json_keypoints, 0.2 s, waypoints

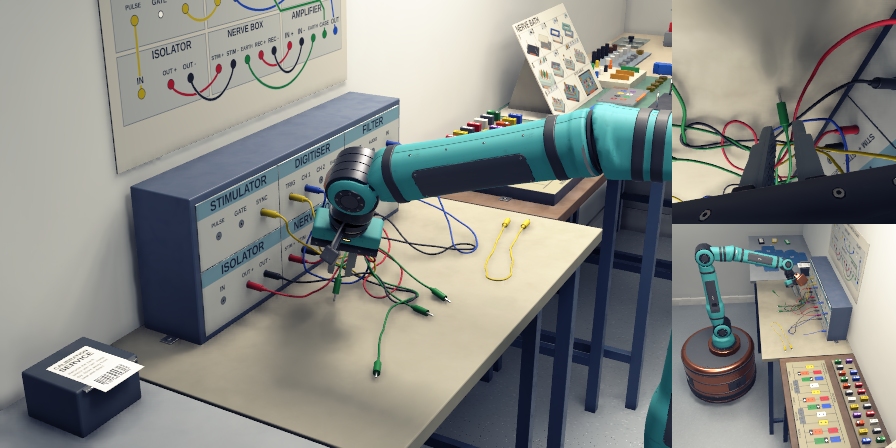R 627 111 76, 43 -25 -87, 75 63 19, 18. Camera -421 1144 760, 66 -65 -38, -70 -71 -2
{"arm": {"points": [575.4, 141.1, 180.5, 612.4, 99.1, 72.6, 641.1, 123.5, 79.8]}}

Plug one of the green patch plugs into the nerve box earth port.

{"arm": {"points": [586.8, 138.5, 155.6, 623.0, 92.6, 49.0, 652.7, 116.0, 56.0]}}
